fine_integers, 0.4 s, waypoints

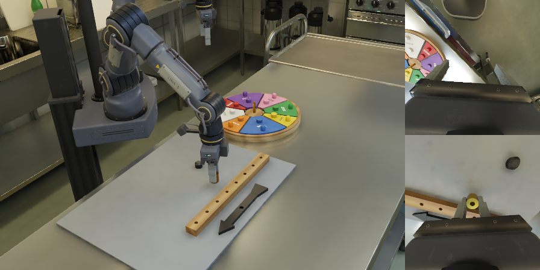R 308 -581 897, 0 -1 -100, 37 93 0, 25. L 413 113 1078, 0 0 -100, 0 100 0, 110. Base. Camera 147 -1597 1666, 11 85 -52, 98 -17 -6
30832,-58104,89743,5895,30841,-75,2548,41320,11261,107817,0,-31397,-32,11000,0,0,0

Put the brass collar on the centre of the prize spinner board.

33727,-53312,95445,5869,30800,8,15,41294,11287,107819,1,-31411,-29,11000,-5,0,-2
